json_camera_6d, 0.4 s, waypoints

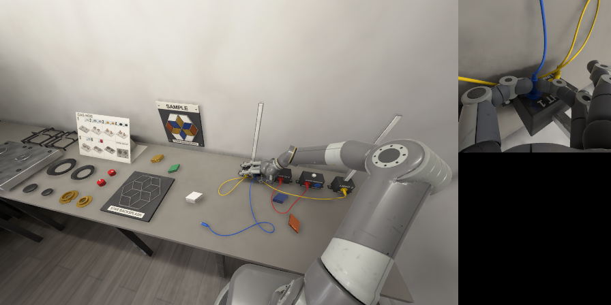R 152 150 911, -54 48 69, -80 -55 -25, 3, tips 0 -15 157, 30 96 176, 0 11 160, -30 97 175. Base. Camera 752, 0 -75 -67
{"arm": {"position": [0.152, 0.150, 0.911], "rotation": [-0.256, 0.684, -0.683, -0.801, -0.546, -0.247], "gripper": 0.003, "thumb": [0.000, -0.015, 0.157], "index": [0.030, 0.096, 0.176], "middle": [0.000, 0.011, 0.160], "ring": [-0.030, 0.097, 0.175]}, "base": [0.000, 0.000, 0.000]}

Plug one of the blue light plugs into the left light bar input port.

{"arm": {"position": [0.154, 0.149, 0.908], "rotation": [-0.256, 0.685, -0.682, -0.801, -0.545, -0.247], "gripper": 0.027, "thumb": [0.000, -0.027, 0.158], "index": [0.030, 0.124, 0.158], "middle": [0.000, 0.025, 0.160], "ring": [-0.030, 0.123, 0.159]}, "base": [0.000, 0.000, 0.000]}
